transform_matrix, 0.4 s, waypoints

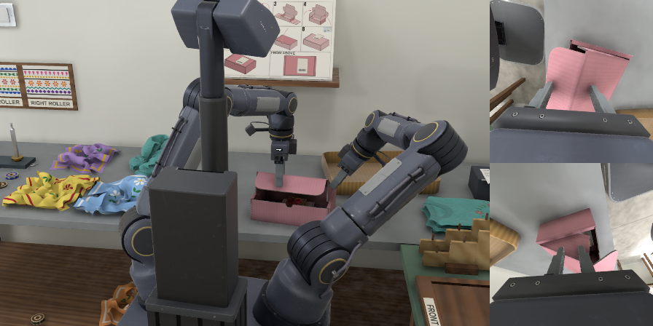R 495 -211 130, 14 49 -86, -95 31 2, 26. L 470 -51 144, 0 0 -100, 100 9 0, 70. Base. Camera -960 -275 801, 90 21 -39, 22 -98 -1
right matrix: -0.275 -0.951 0.140 0.495 -0.813 0.307 0.494 -0.211 -0.513 0.022 -0.858 0.130; gripper: 0.026
left matrix: -0.087 0.996 0.002 0.470 0.996 0.087 -0.002 -0.051 -0.002 0.002 -1.000 0.144; gripper: 0.070
base: 0.000 0.000 0.000

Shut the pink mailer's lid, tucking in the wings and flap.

right matrix: 0.077 -0.996 -0.039 0.513 -0.883 -0.086 0.462 -0.192 -0.463 -0.001 -0.886 0.110
left matrix: -0.086 0.996 0.000 0.470 0.996 0.086 -0.003 -0.051 -0.003 0.000 -1.000 0.144
